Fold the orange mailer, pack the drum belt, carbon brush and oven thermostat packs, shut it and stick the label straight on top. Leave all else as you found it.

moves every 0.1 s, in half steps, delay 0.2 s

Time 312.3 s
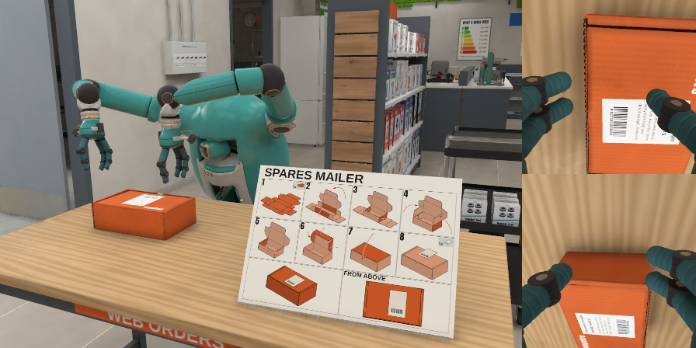C513 R365586635509597478545516588059t500462645i512537647m488538647e338531720 L436588606500600500457500410060t500539646i512463647m488463647e507517614

L581488491e579494505
L581488491e578498506
L581488489e577500510
L563492491e559500511
L529498495
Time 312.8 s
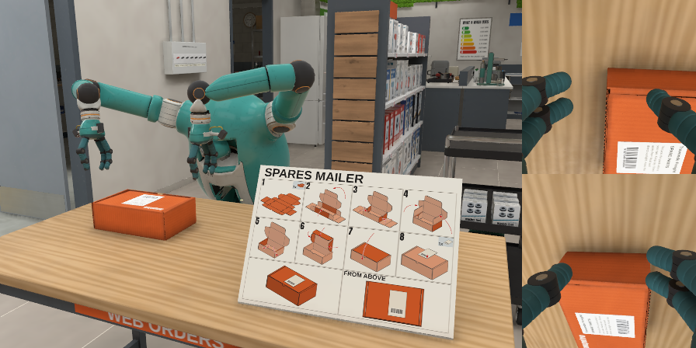C513 R365586635509597478545516588059t500461645i512538647m488538647e338531720 L459584603500600500457500410060t500539646i512463647m488463647e530515614

hold
hold
hold
hold
hold
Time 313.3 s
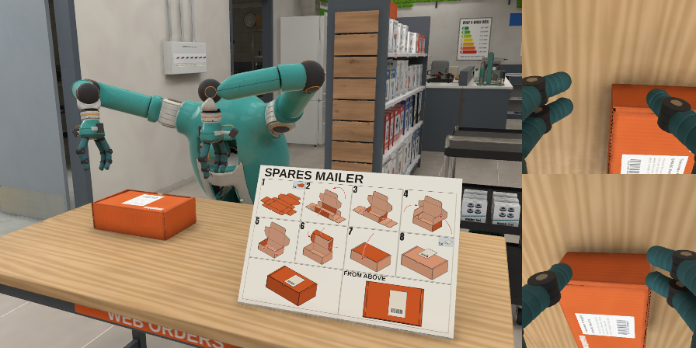C513 R365587635508597478545516588059t500461645i512538647m488538647e338531720 L465584602501600500457500410060t500539646i512463647m488463647e537515616

hold
hold
hold
hold
hold
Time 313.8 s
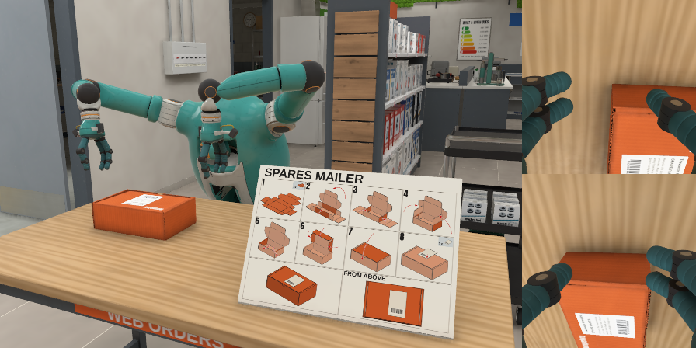C513 R365587635508597478545516588059t500461645i512538647m488538647e338531720 L465584602501600500457500410060t500539646i512463647m488463647e537515616

hold
hold
hold
hold
hold
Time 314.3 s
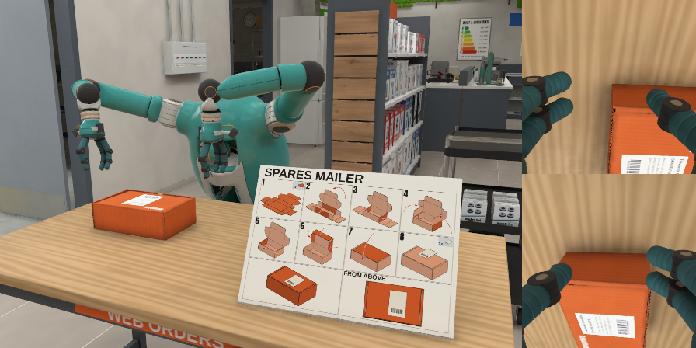C513 R365586635508597478545516588059t500461645i512538647m488538647e338531720 L465584602501600500457500410060t500539646i512463647m488463647e537515616

done
